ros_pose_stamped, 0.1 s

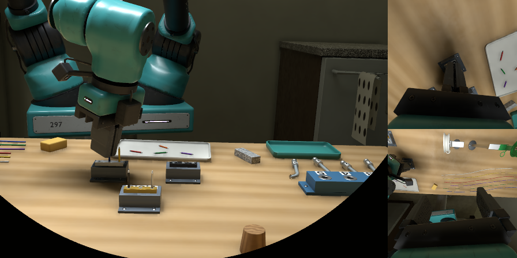R 643 -309 1145, 0 0 -100, 0 -100 0, 94. L 683 -66 872, -19 -15 -97, -63 78 0, 2. Camera 1346 -107 1067, -93 27 -24, 27 96 3
right_pose: {position: {x: 0.6432, y: -0.3090, z: 1.1448}, orientation: {x: -1.000, y: 0.000, z: 0.000, w: 0.000}}
right_gripper: {position: 0.0940}
left_pose: {position: {x: 0.6828, y: -0.0659, z: 0.8724}, orientation: {x: 0.332, y: -0.935, z: 0.040, w: 0.118}}
left_gripper: {position: 0.0020}

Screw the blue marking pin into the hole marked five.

right_pose: {position: {x: 0.6432, y: -0.3089, z: 1.1449}, orientation: {x: -1.000, y: 0.000, z: 0.000, w: 0.000}}
left_pose: {position: {x: 0.6803, y: -0.0637, z: 0.8724}, orientation: {x: 0.238, y: -0.963, z: 0.029, w: 0.121}}
left_gripper: {position: 0.0000}
